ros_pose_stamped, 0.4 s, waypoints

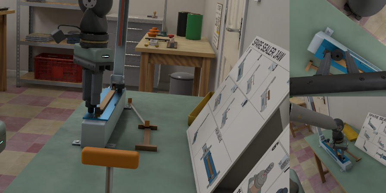R 436 -72 102, 0 0 -100, -63 77 0, 31. Base. Camera 624 -1091 360, -6 97 -23, 99 8 7
pose: {position: {x: 0.4364, y: -0.0723, z: 0.1017}, orientation: {x: 0.336, y: -0.942, z: -0.001, w: 0.000}}
gripper: {position: 0.0313}
base: {forward: 0.0000, left: 0.0000, turn_left: 0.000}

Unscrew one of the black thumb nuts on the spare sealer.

pose: {position: {x: 0.4365, y: -0.0723, z: 0.1017}, orientation: {x: 0.296, y: -0.955, z: -0.001, w: 0.000}}
gripper: {position: 0.0003}
